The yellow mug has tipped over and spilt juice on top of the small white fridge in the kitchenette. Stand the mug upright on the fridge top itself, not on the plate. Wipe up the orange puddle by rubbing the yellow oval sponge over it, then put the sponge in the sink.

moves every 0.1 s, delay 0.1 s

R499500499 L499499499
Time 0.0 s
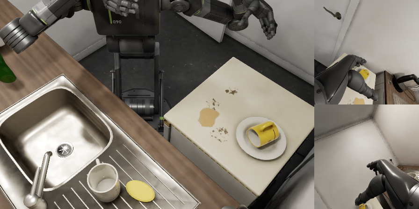C555 R482623441597517481488463408096t515488623i521606624m504606625r487607622l472604602e377659439 L583660450471536411405481523096t515512623i521394624m504394625r487393622l472396602e590709528

hold
L500500498
R498499499 L502502495501501499500e499502497
L505504492503502499500e500503494
L507505490503502498500e499504492
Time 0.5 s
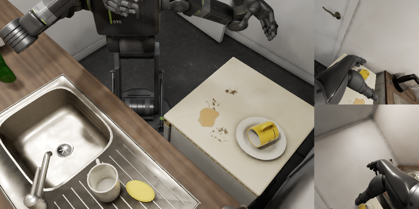C555 R482623441597517481488463408096t515488623i521606624m504606625r487607622l472604602e377659439 L584660449470537412405481524096t515512623i521394624m504394625r487393622l472396602e590709528

L508508487504502497500e499505491
L509511484505503497500e498506488
L511513481506504497500e498506486
L511515478507505496500e498506484
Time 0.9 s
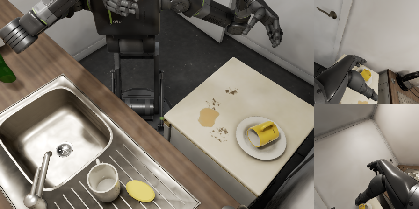C555 R482622441597517481488463408096t515488623i521606624m504606625r487607622l472604602e377659439 L588665444468544416405483527096t515512623i521394624m504394625r487393622l472396602e590711524

L511519475508506494500e498507482
L511522472509506493500e498506480
L510525469510507492500e497505478
L507526467511508491500e497504477
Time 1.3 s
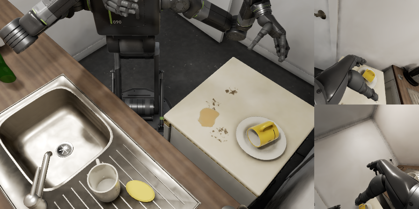C555 R482623441597517481488463408096t515488623i521606624m504606625r487607622l472604602e377659439 L594674433465556425407487534096t515512623i521394624m504394625r487393622l472396602e589713516

L505529466513509490500e496503475
L503530465514510489500e496502474
L501531464514512487500e495501473
L499532465514513486500e495501473
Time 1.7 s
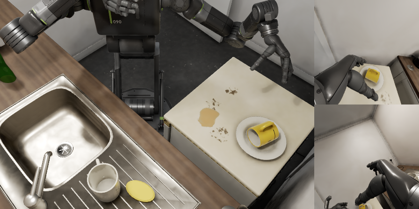C555 R482622441597517481488463408096t515488623i521606624m504606625r487607622l472604602e377659439 L596688419465575443411493546096t515512623i521394624m504394625r487393622l472396602e588714505

L497531467515513484500e495499473
L496530468516513483500e495496473
L496527470516514483500e495494474
L496525473516514482500e495494475
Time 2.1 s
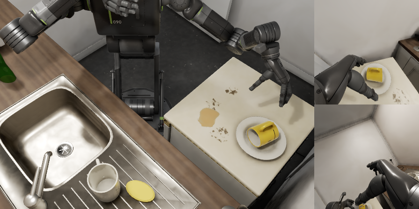C555 R482622441597517481488463408096t515488623i521606624m504606625r487607622l472604602e377659439 L596702406475592469421500562096t515512623i521394624m504394625r487393622l472396602e586713494

L497523476516514482500e495493476
L498519479515513482500e495492478
L500515481515512482500e496490480
L501512484514512482500e496490481
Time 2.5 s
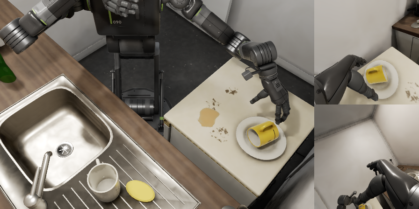C555 R482623441597517481488464408096t515488623i521606624m504606625r487607622l472604602e377659439 L596712397497600495436502577096t515512623i521394624m504394625r487393622l472396602e584710483

L502509487513511483500
L503506489513510484500
L504503491512508486500
L504501493510507488500
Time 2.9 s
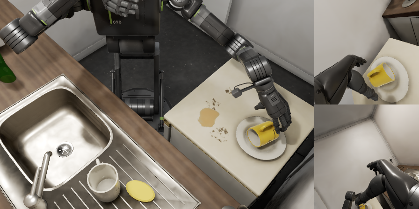C555 R482623441597517481488464408096t515488623i521606624m504606625r487607622l472604602e377659439 L599716392522597514449499586096t515512623i521394624m504394625r487393622l472396602e582706476

L504499496508506489500
L504498497507505491500
L503498498505504493500
L501498499503502496500e501495498
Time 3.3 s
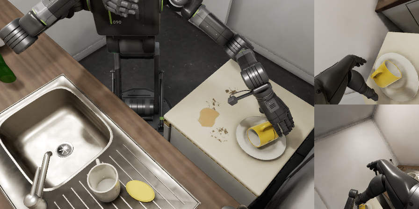C555 R482623441597517481488464408096t515488623i521606624m504606625r487607622l472604602e377659439 L602716389538589524456495590096t515512623i521394624m504394625r487393622l472396602e581702471

L500498500502501498500
hold
hold
L498498501499500500500
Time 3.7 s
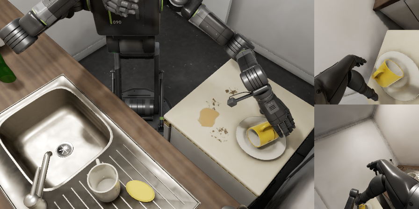C555 R482623441597517481488464408096t515488623i521606624m504606625r487607622l472604602e377659439 L602716389540588525457494590096t515512623i521394624m504394625r487393622l472396602e581701470

hold
L499500501
L499504501
L499510502500501500500
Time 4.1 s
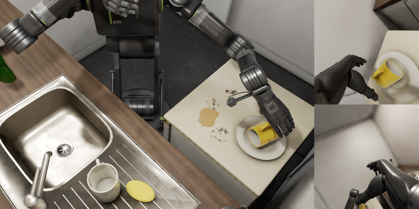C555 R482623441597517481488464408096t515488623i521606624m504606625r487607622l472604602e377659439 L602716389540588525457494590096t515512623i521394624m504394625r487393622l472396602e581701471

L499518502
L499524502500502500500
L498530501500502499500
L498530501
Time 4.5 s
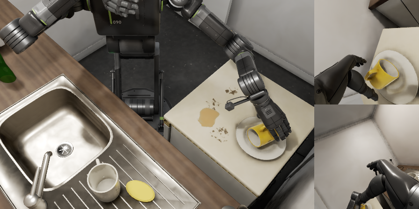C555 R482623441597517481488464408096t515488623i521606624m504606625r487607622l472604602e377659439 L602727389541588524459494591096t515512623i521394624m504394625r487393622l472396602e581706474

L497529501500501500500
L498523501499501500500
L499516501
L499510501
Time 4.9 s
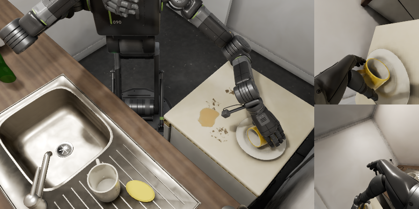C555 R482623441597517481488464408096t515488623i521606624m504606625r487607622l472604602e377659439 L602738389541588523460495592096t515512623i521394624m504394625r487393622l472396602e581710477

L499506501
L499503501
hold
hold
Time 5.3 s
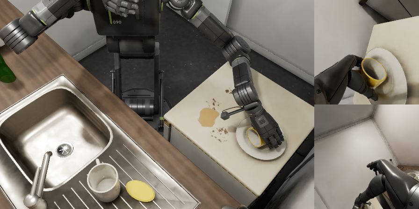C555 R482623441597517481488464408096t515488623i521606624m504606625r487607622l472604602e377659439 L602740390541588523460495592096t515512623i521394624m504394625r487393622l472396602e580711477

Lt500498501i500502501m500502500r500502500l500501501
Lt500496501i500505501m500505500r500505500l500503502
Lt500496501r500505500
Lt500494501i500506500m500505500r500505500l500503501
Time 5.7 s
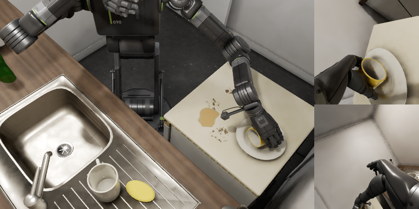C555 R482623441597517481488464408096t515488623i521606624m504606625r487607622l472604602e377659439 L602740390541588523460495592096t515509624i521398625m504397625r488397622l472398603e580711477

Lt500494500i500505500m500505500r500505500l500503502
Lt500495500i500505500m500505500r500505500
Lt500496500i500505500m500505500r500505500l500499500
Lt500495500i500505500m500505500r500505500l500501500
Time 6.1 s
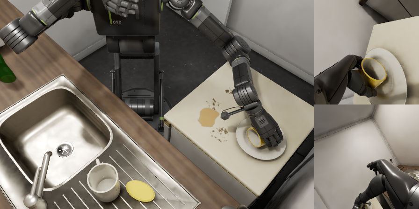C555 R482623441597517481488464408096t515488623i521606624m504606625r487607622l472604602e377659439 L602740389541588523460495592084t515502624i521405625m504403625r488403622l472401605e580711477

Lt500495500i500505500m500505500r500505500l501502501
Lt500495500i500505500m500505500r500505500
Lt499500500i500501500m500505500r500505500l500499500
Lm500505500r500505500l500503501
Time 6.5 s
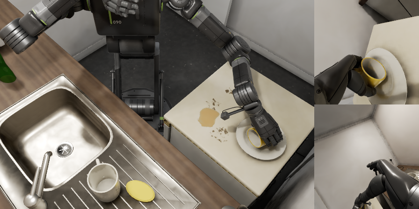C555 R482623441597517481488464408096t515488623i521606624m504606625r487607622l472604602e377659439 L602740389541588523460495592075t515499624i521409625m504409625r488409622l472402606e580711477

Lt500492501i500504501m500501500r500505500l500506503
Lt501473499i500513500m500504499l500510503
Lt503457494i499521499m500508499r500505500
Lt503453492i499524498m500512499r500506500
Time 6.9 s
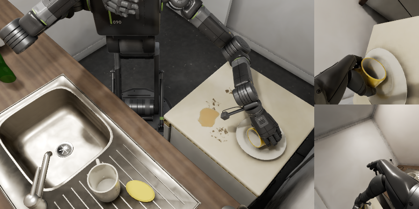C555 R482623441597517481488464408096t515488623i521606624m504606625r487607622l472604602e377659439 L602740390541588523460495592072t516497625i521410625m504410625r487412621l473412609e580711477

L499498501i499526498m500513499l500501500
L498495502l500501500
L498490503i500526498r501507500
L497482504t501455491
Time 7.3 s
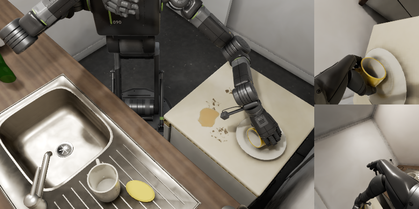C555 R482623440597517481488464408096t515488623i521606624m504606625r487607622l472604602e377659439 L601740390541588523460495592072t517496625i520410625m504410625r487413622l472413609e581711478

L496475505
L495470506
L496471507
L496477505
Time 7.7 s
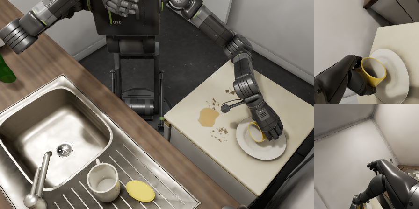C555 R482623441597517481488464408096t515488623i521606624m504606625r487607622l472604602e377659439 L600730392541588522460495592071t517496625i521410625m504410625r488413622l472414609e582708477

L497484503t499456491
L498491502
hold
hold
